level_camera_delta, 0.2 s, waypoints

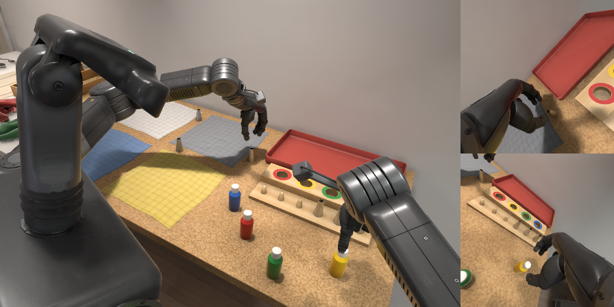R 237 462 415, 0 100 0, 54 0 84, 49, tips 15 15 125, 24 79 125, 6 79 125, -10 40 66, -21 39 60. L 79 481 815, 0 100 0, -71 0 -71, 30, tips 15 -24 124, 24 -69 125, 7 -69 125, -10 -40 66, -21 -39 59. Base. Camera 1380, 2 56 83, 100 -3 0

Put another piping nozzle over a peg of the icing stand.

R500500500500500500501t500500500i500500500m500500500r500500500l500500500 L503515502500500500499t500500500i500500500m500500500r500500500l500500500
